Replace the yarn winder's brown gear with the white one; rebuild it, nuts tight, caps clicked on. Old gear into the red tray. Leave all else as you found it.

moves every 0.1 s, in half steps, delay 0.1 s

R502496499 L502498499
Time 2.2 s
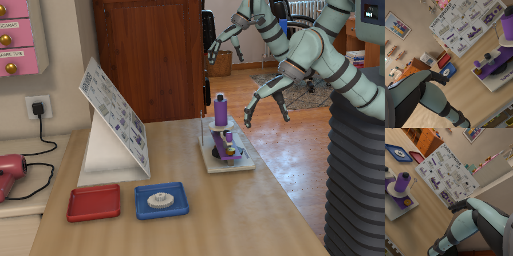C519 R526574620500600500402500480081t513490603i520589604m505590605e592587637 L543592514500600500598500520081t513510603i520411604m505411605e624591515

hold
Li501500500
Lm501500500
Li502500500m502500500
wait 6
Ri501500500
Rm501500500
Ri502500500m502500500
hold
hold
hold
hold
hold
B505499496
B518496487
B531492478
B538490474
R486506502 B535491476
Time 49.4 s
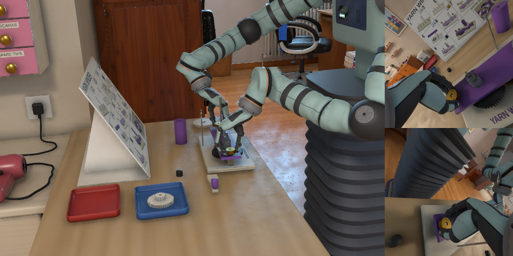C519 R516617587500600500576500435018t512524604i520555606m505555605e548556650 L521617533501600501595499532018t513477604i520446606m505447605e594583484

R503496501503462501500 L503496503496460502500
R503496501503488501500 L503496503498486501500
L503496501
hold
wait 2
R502496504500504500500t501508498i499494499m500496499 L503496501500502500500t502491498i499506499m500504499
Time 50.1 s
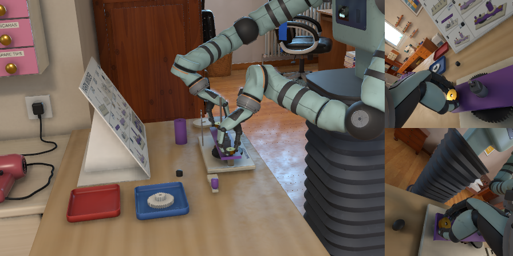C519 R516617587500600500589500455018t513524604i520555606m505554605e545554642 L521617533500600500584500555018t512476604i520445606m505446605e596588498

R502496504500508500500t500499500i500499500m500499500 L503496501500506500500t500499500i500500501m500501500
R503496501501512502500i500501500m500501500 L503496501500512500500t500501500i500499500m500499500
R503498501501522502500t501498500i500501500m500501500 L503496501500520500500t500502500i500499500m500498500
R501498502500546500500t501498500i500502500m500502500 L501496502500544500500t500502500i500498499m500498500e486476436
R501496502500570500500t501498500i500503500m500503500 L501498502500568500500t500503499i500498499m500497499
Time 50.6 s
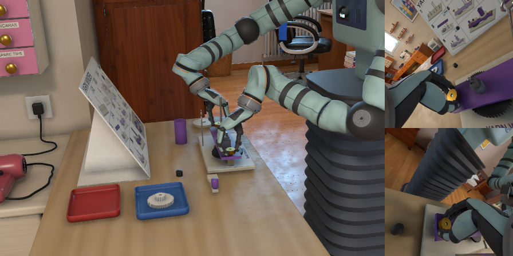C519 R516617587500600500582500443023t512521604i521557606m505556606e546555644 L521617533500600500590500543023t512478604i520443606m505444606e596587494

R503498501500588500500t500496500i500505499m500505499 L502498499500588500500t500505500i500495499m500494499
R503498501500602500500t500497500 L502496499502600499500t500503500i500496500
R502496499498606501500 L504496498503606497500m500497500
R502496499499608503500i499501500m500501500 L504496498503608497500
R502496499499608503500e544512548 L501496497504606498500
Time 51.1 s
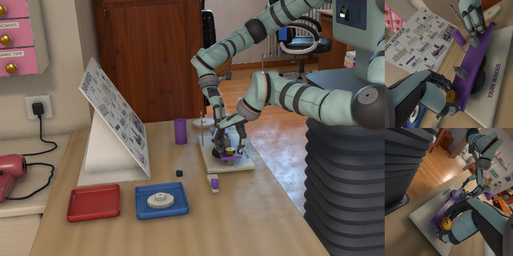C519 R516617588500600502508502400031t513518604i521562605m505562605e555558662 L521617533501600498590499456032t512482604i520438606m505438605e589571468

R504496498496606502500 L499496498502606499500i500501500m500501500
R505496498496606502500i500499500 L498494496502604499500
R503496497497608503500 L497494497503604497500
R501494497498608505500 L498494501503606497500
R501492497498608505500 L502494504504606498500
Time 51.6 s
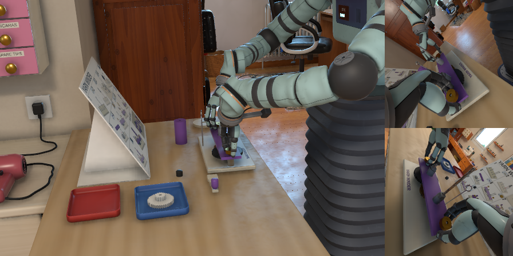C519 R516618587502600501420502441031t513518604i520561605m505562605e568568667 L521617533500600498511498401031t512482604i520439606m505439605e575554463

R501494497500608504500 L502494504502606499500
R502494499502606504500 L501496502499604498500
R502496499502590504500 L503496501499590498500
R504496498502570504500 L503496503499570498500
R504496500501540502500 L502496504500540500500
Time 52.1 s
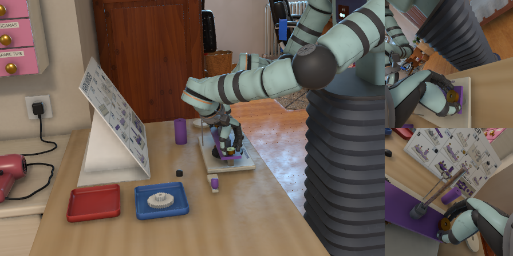C519 R516617587501600500404501527031t513518604i520561605m505562605e581587642 L521617533500600500428500431031t512482604i520439606m505439605e562552482

R503496501501514502500
L503496501
hold
hold
Rt500502500i500497500m500498500 L503498501498498501500t501497500i500504500m500502500
R502496499498496501500t500508500i500495500m500492500 L503498501498496501500t501495500i500507500m500505500
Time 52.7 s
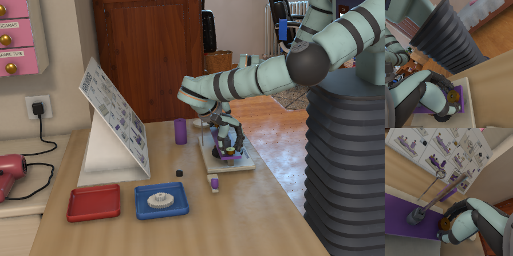C519 R516617587500600501408500538031t513518604i520561605m505562605e584589635 L521617533500600500420500439031t512482604i520439606m505439605e560551486

R502496499498494501500t500509500i500495500m500490500 L502498499500494500500
R503498501500494500500t500504500i500495500m500495500 L503496501500494500500t500496500i500506499m500505500
R503498501500492500500t500498500i500495500m501500500 L503496501500492500500t500501500i500502499m500505500
R500498500500486500500t500506498i500497499m500498498 L502496499500486500500t500499500i499502500m500502500
R500498500500466500500t501513496i499494498m500494497 L502496499500466500500t501492498i499504499m500502499
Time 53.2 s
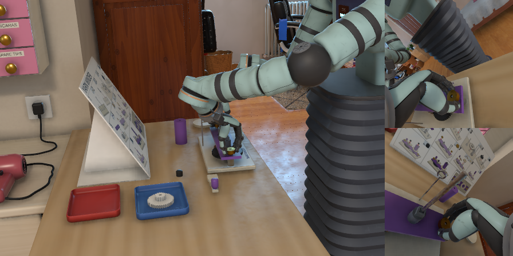C519 R516617587500600500406500533022t513521605i520556606m505556606e584589637 L521617533500600499424500435022t512480605i521446605m505445605e560552485

R503496501500442500500i499495498e465468582 L503498501500442500500t501485496i498508498m500505497
R503496501500416500500t501513497 L502498499500416500500t502481495i498510497m500508497
R503496501500400500500t500514496i499494498m500493498 L502496499501400502500t502483495
R503496501497392499500t500515496i499493498m500492498 L502496499501394502500i499510497m500508497
R503498501498390496500t500516495m500491497 L502498499501392502500
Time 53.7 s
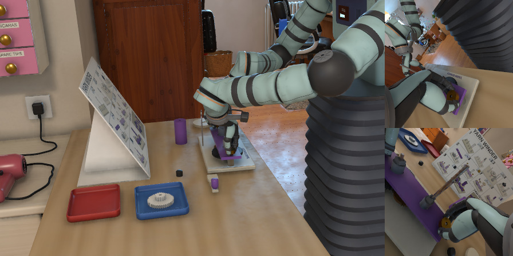C519 R516617587499600502404500472019t514523604i520555605m505555605e575578658 L521617533500600498477498403019t512477604i520447605m505445605e569554471

R503498501499392498500 L501498497501392502500
R501498502497392499500 L504498498501394502500
R501496502499392498500 L504498500501394502500
R499496503499394498500 L503498501501392502500
R501496502499394498500 L502498499500390504500
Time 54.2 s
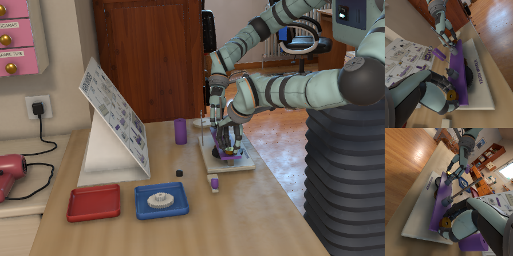C519 R516617587499600501475501403018t514524604i520555605m505556605e559556669 L521617533501600499571498429018t511476604i521447605m506445605e581557461

R503496501499392498500t499514496i499492498 L502498499499390503500
R502496499499390498500 L502498499499390503500
R500496500499394498500 L502496499497394503500
R502496499502412499500 L502496499496410502500
R503496501503432501500 L504498498496430500500
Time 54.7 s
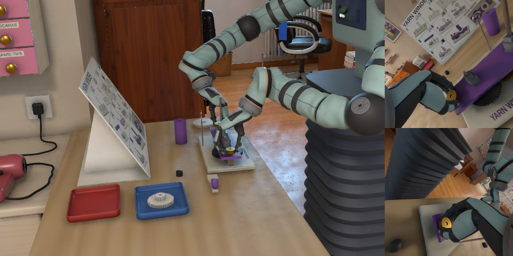C519 R516617587500600499570499428018t513524604i520555605m505556605e547553651 L521617533500600501597499524018t512477604i521447605m506445605e590580480

R503496501502462499500 L504498500496460500500
R503496501502488499500t499510498i499496499m500493498
Rt499512497i499495499m500492498
Rt500513496i499494498m499491497
Rt500511497i499495499m500493498 Lt502488497i498507498m499506498
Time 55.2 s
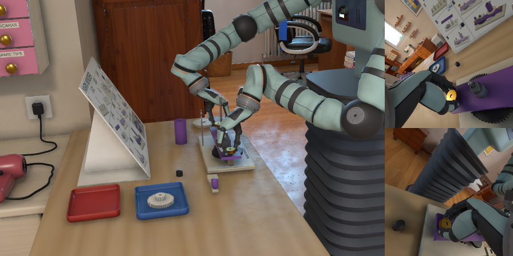C519 R516617587500600500589500455019t513524604i520555605m506556605e544552643 L521617533500600500584500555018t512477604i521447605m506445605e593586494

R503496501501504502500t500504499i500498499m500498499 L504496498500502500500t501496499i499502499m500502499
R502496499501506502500t500499500i500501500m501500500 L504496498500506500500t500501500i500499500m500499500
R502496499500512500500t500498500i500501500m500501500 L504498498497512499500t500501500i500499500
R503496501500520500500t500498500i500502500m500502500 L504498498497522499500t500502500i500499500m500498500
R503498501500542500500t500497500i500503500m500502500 L502498499500544500500t499502500i500498500m500498500
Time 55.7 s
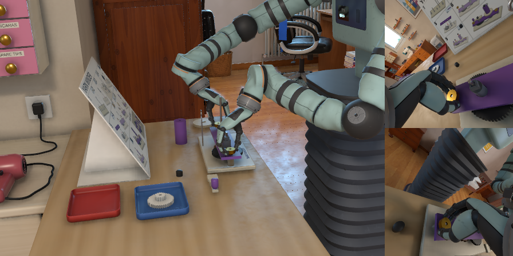C519 R516617587500600500587500450022t513522604i521556605m506557606e544552644 L521617533500600500586500551022t513479604i521445606m506443605e593585492

R502498499500568500500t500496500i500504500m500504499 L502498499500568500500t499505500i500494500m500495500e478450409
R502498499500588500500 L502498499499588498500t500505500i499493500m500497500
R503498501498602501500 L502498499501602497500t500502500i499496500
R503496501498606501500 L504496498501606497500m500499500
R503498501498606501500 L504496500501608497500
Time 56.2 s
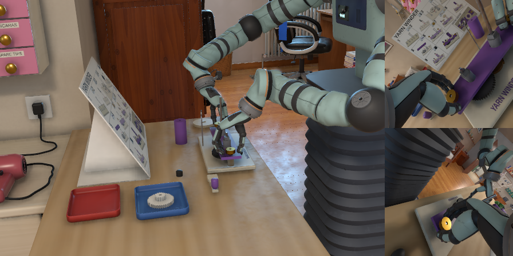C519 R516617587500600501536501407030t512518604i521560605m506561605e552554660 L521617533500600499599500485032t512483604i520438606m506439605e588572470

R503498501498606501500m500499500 L502498499503608497500
R504496498498604501500e539526528 L500496496503606497500
R505496496496604502500i499501500 L498494495502604499500
R503496497497608503500 L496494495502604499500
R500496500499608503500 L498494501504608498500
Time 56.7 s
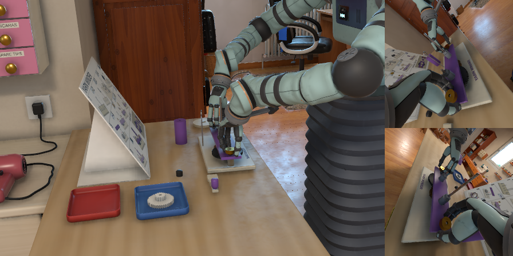C519 R516617587501600501441501419030t512518604i520561605m506561605e563560670 L521618533500600498540498408031t512483604i520439606m506439605e575550461

R500496500500608504500 L500494504503608497500
R499496498502608504500 L502496504501608497500
R502496499501606502500 L501496502502604499500
R504496498501590502500 L501496502501590497500
R504498500503568503500 L503494501499570498500
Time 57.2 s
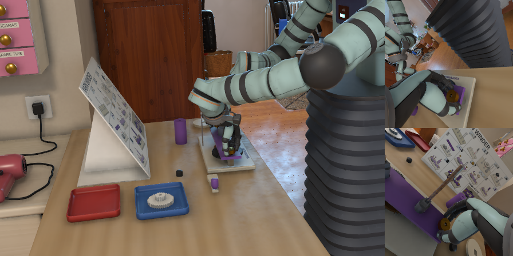C519 R516617587501600498400501508031t512518604i520561605m506561605e576582651 L521617533500600500444500417031t512483604i520439606m506439605e563551478

R504498500503538503500 L503494501498540501500
R504496498503514501500
hold
hold
hold
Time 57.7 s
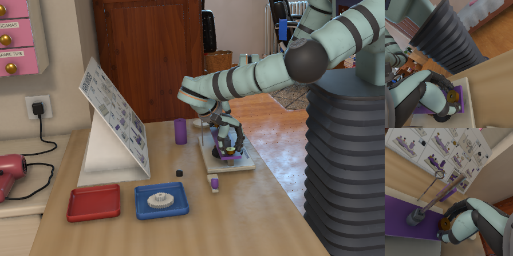C519 R516617587500600500408500540031t512518604i520561605m506561605e581588637 L521617533500600500420500440031t512483604i520439606m506439605e559550486

R503498501500498500500t500505500i500495500m500496500 L503498501500498500500t500495500i500506500m500505500
R503498501500494500500 L503498501500496500500
R502498499500494500500i500495500m500496500 L502496499500494500500i500507500m500505500
R500496500501494502500t500504500i500495500m500496500 L502496499500494500500t500496500i500506499m500505500
R501496502501492502500t500499500i500495500m500496500 L503498501500492500500t500501500i500503499m500503500
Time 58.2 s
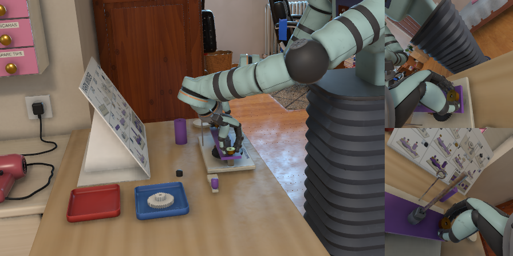C519 R516617587500600500407500536023t512521605i520557605m506557605e581588638 L521617533500600499422500437023t512479604i520444606m506443605e559550486

R501498502500488500500m500496500e486488522 L503498501500486500500t501495499i499504499m499503499
R500498500499466498500t500505499i500498499m500499500 L502496499500466500500t502489497i499505498m499505497
R502498499499440498500t501513497i499495498m500497498 L500496500500442500500t502482495i498508498m499507497
R503496501500416500500t501520494i499493497m499495497 L500498500501418502500
R503496501500400500500t501519494m499494497 L502496499501400502500t502483495i499509497m500508497e548500423
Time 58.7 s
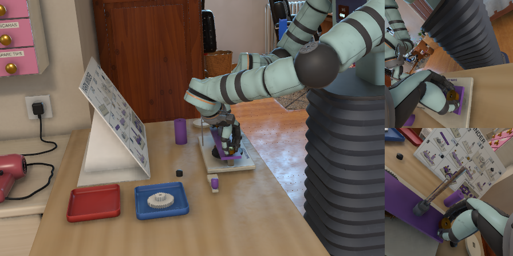C519 R516617587500600501400500501020t513521604i520554605m506555605e576583649 L521617533501600499449499414019t513477604i520446605m505445605e562551479

R503496501499394498500i499492498m500493498 L502496499500392500500t501484495
R501496502498390496500t500517495 L502498499500392500500m500509497
R501496502499394498500m500492497 L501496497501396502500
R502496504497400499500 L504496500501402502500e541518470
R502498504499400498500 L504498500501400502500
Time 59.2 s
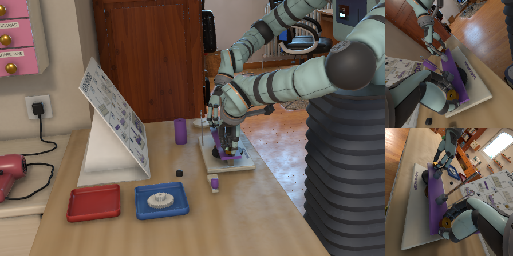C519 R516617587500600502445501416019t513524604i520555605m505556605e563560669 L521617533501600498544498410019t513476604i521446605m506444605e574548461

R499498503499396498500 L503496501501394502500e554582513
R498496501499392498500 L502496499502392504500
R500496500499392498500t500515496i499490497 L502496499500390504500
R500496500499392498500 L502496499497390503500
R500496500499392498500 L502496499496392502500
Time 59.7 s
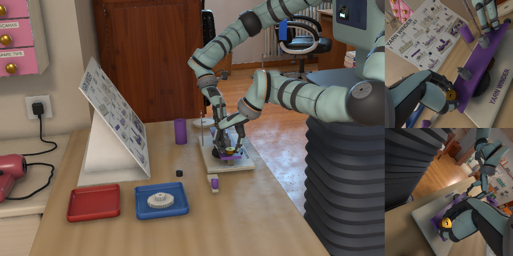C519 R516617587499600501540501409018t513524604i520555605m505556605e551551661 L521617533501600501599499489018t512476604i521446605m506444605e586568467

R502496499500404500500 L502494499498406501500e515566605
R502496499500424500500 L502494499496424502500
R502496499502454499500 L504496500496454502500
hold
hold
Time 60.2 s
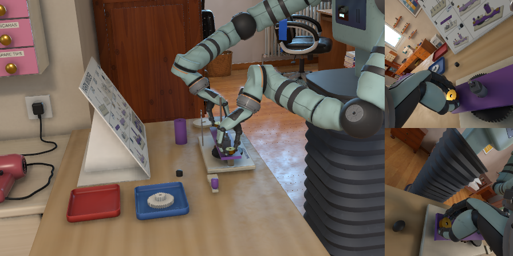C519 R516617587500600500589500454018t513524604i521555605m505556605e543550643 L521617533500600501584500554018t513477604i521447605m506445605e591584491

L502496499500500500500
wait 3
Rt499515495i498491497 Li498508498
R503496501500502500500t500507498i499496499m500496499 L504496498500502500500t501493498i499504499m500504498
R503496501500506500500t500499500i501500500m500500501 L504496498498506501500t500501500i500499500m500499500
R502496499501512502500i500501500m500501500 L504496498498512501500
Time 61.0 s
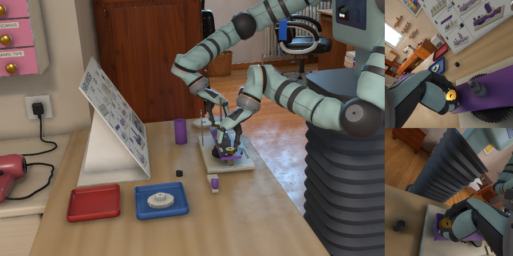C519 R516617587500600500588500453019t513524604i520554605m505556605e543550643 L521617533500600501585500553019t513477604i521447605m506445605e591584491

R502496499501520502500t501499500i500502500m500502500 L504494500500520500500t499501500i500499500m500498500
R503496501500542500500t501498500i500502500m500502499 L502496499500542500500t499502500i500498500m500498500
R503498501500568500500t500497500i500503500m500503500 L500496500500568500500t499503500i500497500m500497500
R502498499498588501500t500496500i500505500m500504500 L502496499501588497500t500505500i499495500m500496500
R502498499498600501500i499504500 L504498500501600497500t500504500m500497500e473416402
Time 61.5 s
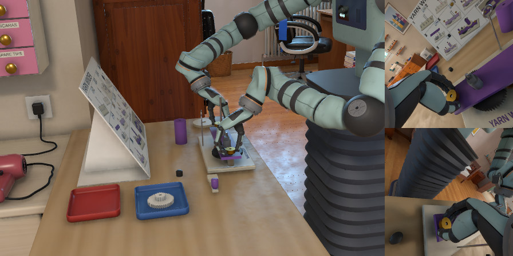C519 R516617587500600501568501426025t513521604i521558606m505559605e546551651 L521617533500600499597501522025t513480604i521443605m506442605e589578479

R503498501498604501500m500501500 L504498498502606499500t500502500
R503498503498606501500 L502496499504608498500
R503498501498604501500 L502496499504606498500
R504498498498600501500 L501494497504602498500
R505496498498600501500 L498494496502600499500e451444507
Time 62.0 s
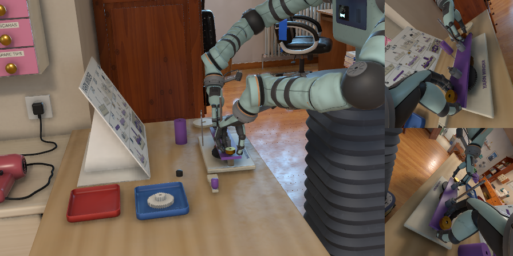C519 R516617588500600502477502403031t513518604i520561606m505561605e555550669 L522617533500600498572499431032t513483604i520439605m506439606e580555460

R504496498497602503500 L495494498502600499500
R499496498498604505500 L498494501504602498500
R498496501500606504500 L502494504504604498500
R500496500502608504500 L502494504502606499500
R502496499501608502500 L501496502499606498500
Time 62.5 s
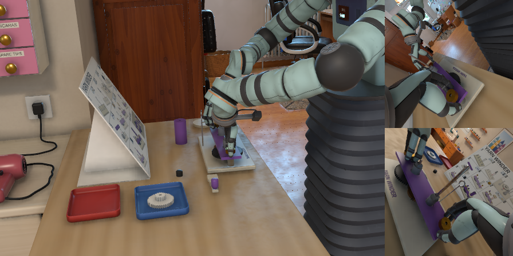C519 R516617587501600499407501464031t513518604i520562606m505561605e567569665 L521617533500600500484499401032t513483604i520439605m506439606e569550468

R502498499503592501500 L501496502499592498500
R504498500503572503500 L503496503499574498500
R504498500503546503500 L503496503500546500500
hold
L503496501498504501500
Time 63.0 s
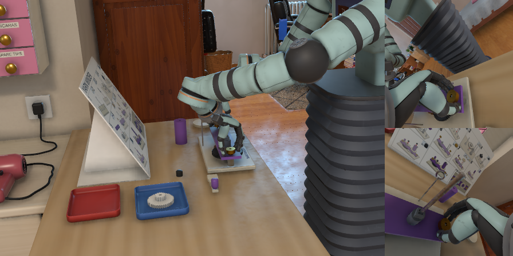C519 R516617587500600499408500538031t513518604i520562606m505561605e577586641 L521617533500600501421500439032t513483604i520439605m506439606e559549485

hold
hold
R502496499500498500500t500502500i500497500m500498500 L503498501500498500500t500498500i500502500m500502500
R502496499500496500500t500505500i500494500m500495500 L503498501500494500500t500493500i500505500m500506500
R503496501500494500500 L503496501500494500500t500490500i500505500
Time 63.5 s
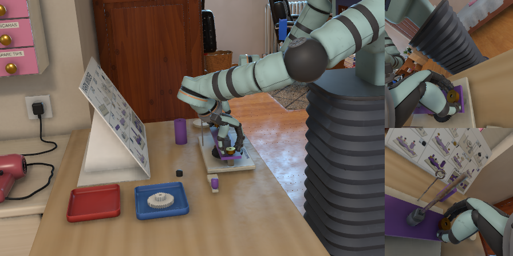C519 R516617587500600500408500539030t513518604i520561606m505561605e577586641 L521617533500600500420500440031t513483604i520439605m506439605e559549486

R503496501500494500500t500505500i500494500m500495500 L503496501500494500500t500496500i500505500m500506500
R501498502500494500500t499499500i500495500m500495500e489490514 L503498501500492500500t500501500i500505500
R501498502500488500500t500503499i500498499m500499499 L503498501500488500500t501495498i499503499m500504498
R503498501500464500500t500511497i499496498m500497498 L502498499500466500500t501487496i499505498m499506497
R502498499500440500500t501518495i499493497m500495497 L502496499500440500500t502481494i498506497m499508496e523500450
